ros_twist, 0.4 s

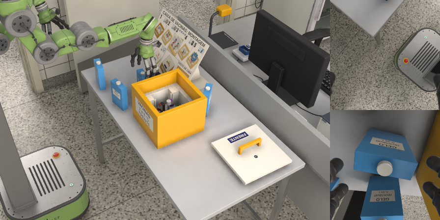R 594 -175 168, -12 2 -99, 12 -99 -3, 100, tips 18 -58 147, 18 58 147, -18 58 147, -18 -58 147. L 317 214 228, 24 -32 -92, -78 -62 1, 126, tips 18 74 147, 18 -74 147, -18 -74 147, -18 74 147. Base. Camera -122 -1559 1355, 38 62 -68, 86 -51 1

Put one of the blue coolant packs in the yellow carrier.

right_twist: {linear: {x: 0.000, y: 0.001, z: -0.057}, angular: {x: 0.00, y: 0.01, z: 0.02}}
right_gripper: {position: 0.070}
right_thumb: {thumb_x: 0.000, thumb_y: 0.023, thumb_z: 0.000}
right_index: {index_x: 0.000, index_y: -0.040, index_z: 0.000}
right_middle: {middle_x: 0.000, middle_y: -0.037, middle_z: 0.000}
right_ring: {ring_x: 0.000, ring_y: 0.037, ring_z: 0.000}
left_twist: {linear: {x: 0.000, y: 0.000, z: 0.000}, angular: {x: 0.00, y: 0.00, z: 0.00}}
left_gripper: {position: 0.126}
left_thumb: {thumb_x: 0.000, thumb_y: 0.000, thumb_z: 0.000}
left_index: {index_x: 0.000, index_y: 0.000, index_z: 0.000}
left_middle: {middle_x: 0.000, middle_y: 0.000, middle_z: 0.000}
left_ring: {ring_x: 0.000, ring_y: 0.000, ring_z: 0.000}
cmd_vel: {linear: {x: 0.000, y: 0.000}, angular: {z: 0.000}}
